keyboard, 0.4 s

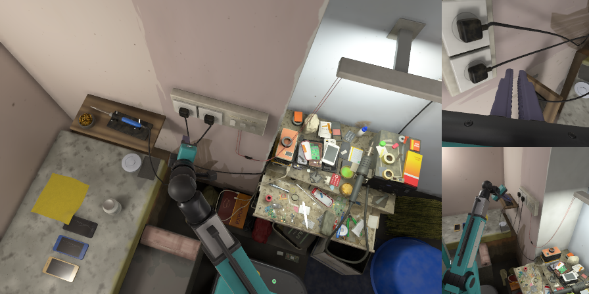R -118 1031 432, -6 64 77, -30 72 -62, 9. Camera 2075, 0 93 37, 100 0 0

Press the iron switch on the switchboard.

> d92 r15 s6 i6 e6 l11 x9
